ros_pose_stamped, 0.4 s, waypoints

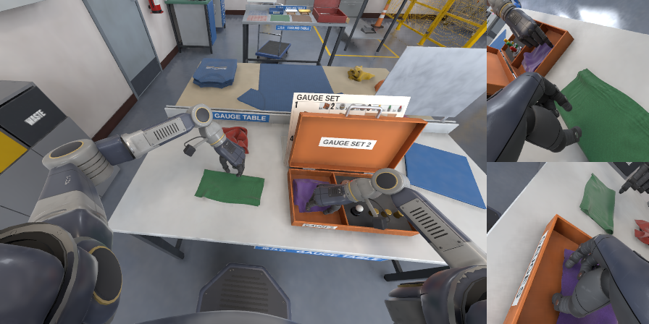R 366 -237 21, 0 0 -100, 12 99 0, 27, tips 15 19 124, 16 77 125, 6 44 71, -10 40 63, -21 39 57. L 462 77 81, 0 0 -100, 35 94 1, 14, tips 15 -26 125, 15 -67 125, 7 -43 74, -10 -40 66, -21 -39 59. Base. Head 5 52. Camera 108 6 606, 61 5 -79, 9 -100 0
right_pose: {position: {x: 0.3663, y: -0.2369, z: 0.0211}, orientation: {x: -0.061, y: -0.998, z: -0.001, w: 0.002}}
right_gripper: {position: 0.0265}
right_thumb: {thumb_x: 0.0154, thumb_y: 0.0188, thumb_z: 0.1244}
right_index: {index_x: 0.0158, index_y: 0.0769, index_z: 0.1253}
right_middle: {middle_x: 0.0065, middle_y: 0.0437, middle_z: 0.0711}
right_ring: {ring_x: -0.0096, ring_y: 0.0399, ring_z: 0.0630}
right_little: {little_x: -0.0209, little_y: 0.0393, little_z: 0.0567}
left_pose: {position: {x: 0.4625, y: 0.0767, z: 0.0809}, orientation: {x: 0.177, y: 0.984, z: 0.002, w: 0.001}}
left_gripper: {position: 0.0145}
left_thumb: {thumb_x: 0.0151, thumb_y: -0.0259, thumb_z: 0.1245}
left_index: {index_x: 0.0152, index_y: -0.0674, index_z: 0.1253}
left_middle: {middle_x: 0.0065, middle_y: -0.0435, middle_z: 0.0742}
left_ring: {ring_x: -0.0098, ring_y: -0.0402, ring_z: 0.0658}
left_little: {little_x: -0.0215, little_y: -0.0390, little_z: 0.0593}
base: {forward: 0.0000, left: 0.0000, turn_left: 0.000}
head: {pan: 0.088, tilt: 0.908}

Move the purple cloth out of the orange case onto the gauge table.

right_pose: {position: {x: 0.3669, y: -0.2388, z: 0.0183}, orientation: {x: -0.062, y: -0.998, z: 0.002, w: 0.002}}
right_gripper: {position: 0.0370}
right_thumb: {thumb_x: 0.0149, thumb_y: 0.0067, thumb_z: 0.1243}
right_index: {index_x: 0.0147, index_y: 0.0902, index_z: 0.1248}
right_middle: {middle_x: 0.0065, middle_y: 0.0437, middle_z: 0.0738}
right_ring: {ring_x: -0.0101, ring_y: 0.0408, ring_z: 0.0656}
right_little: {little_x: -0.0206, little_y: 0.0393, little_z: 0.0592}
left_pose: {position: {x: 0.4633, y: 0.0761, z: 0.0814}, orientation: {x: 0.173, y: 0.985, z: 0.004, w: 0.001}}
left_gripper: {position: 0.0146}
left_thumb: {thumb_x: 0.0153, thumb_y: -0.0267, thumb_z: 0.1240}
left_index: {index_x: 0.0149, index_y: -0.0671, index_z: 0.1248}
left_middle: {middle_x: 0.0065, middle_y: -0.0435, middle_z: 0.0743}
left_ring: {ring_x: -0.0098, ring_y: -0.0401, ring_z: 0.0658}
left_little: {little_x: -0.0209, little_y: -0.0389, little_z: 0.0583}
base: {forward: -0.0007, left: 0.0009, turn_left: -0.001}
head: {pan: 0.092, tilt: 0.901}
